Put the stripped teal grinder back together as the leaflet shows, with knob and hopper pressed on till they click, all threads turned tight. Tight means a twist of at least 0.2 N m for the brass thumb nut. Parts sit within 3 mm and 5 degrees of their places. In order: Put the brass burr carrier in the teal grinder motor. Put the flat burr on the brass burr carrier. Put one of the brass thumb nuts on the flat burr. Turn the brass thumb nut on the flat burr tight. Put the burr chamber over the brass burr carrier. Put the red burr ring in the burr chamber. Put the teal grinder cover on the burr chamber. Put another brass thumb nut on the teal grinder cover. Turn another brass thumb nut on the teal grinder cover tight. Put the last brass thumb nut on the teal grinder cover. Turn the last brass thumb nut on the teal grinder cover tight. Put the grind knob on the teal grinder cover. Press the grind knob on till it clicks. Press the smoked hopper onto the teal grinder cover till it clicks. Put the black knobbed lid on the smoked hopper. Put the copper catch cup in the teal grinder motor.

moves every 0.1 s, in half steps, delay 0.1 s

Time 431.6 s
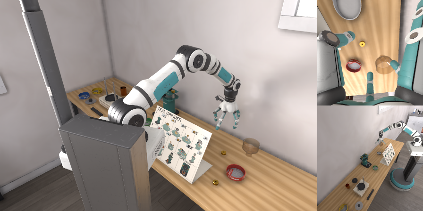C530 R598696524500600500592500460108t500438646i612464630m536550647r463551647l387464629e530577472

R580534449
R577536450
R572534452
R566532456
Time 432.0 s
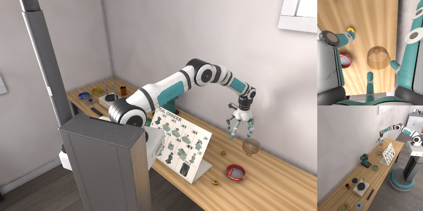C530 R615704513499600500592501462108t500438646i612464630m536550647r463551647l387464629e539592467

R554528464
R539524473
R524518484
R510516491
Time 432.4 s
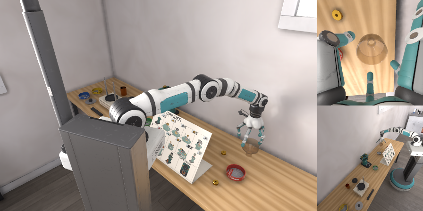C530 R628711506499600500592501461108t500438646i612464630m536550647r463551647l387464629e544608463

R502508496
hold
hold
hold
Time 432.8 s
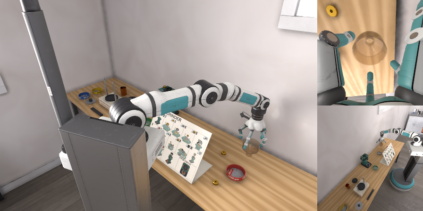C530 R630713505500600500592500461108t500438646i612464630m536550647r463551647l387464629e545612462

hold
hold
hold
R496496500
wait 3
R498502499
